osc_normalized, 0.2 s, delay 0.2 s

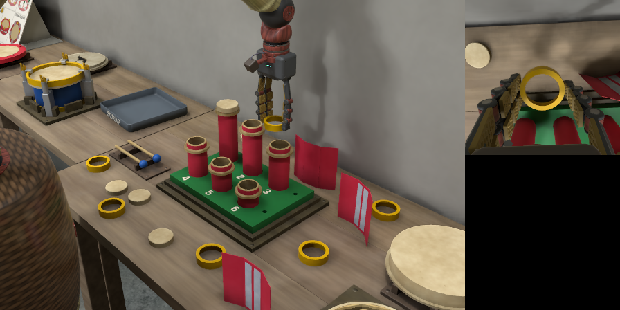R 780 94 126, 1 0 -100, 15 -99 0, 60. Base. Camera 12 -890 732, 47 73 -50, 83 -55 -2

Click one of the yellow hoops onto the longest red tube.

[-0.169, 0.034, 0.217, 0.000, 0.000, 0.000, 0.22, 0.000, 0.000, 0.000]
